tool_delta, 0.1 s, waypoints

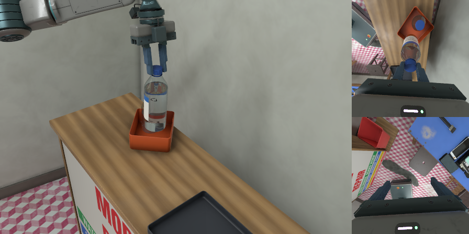R -60 448 -188, 0 100 0, -23 0 -97, 110. L -32 388 765, 13 97 -22, 86 0 51, 30. Camera 667, 3 58 81, 100 -5 0

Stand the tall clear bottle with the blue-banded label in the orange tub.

R499501500500500500500 L515511504499501499470
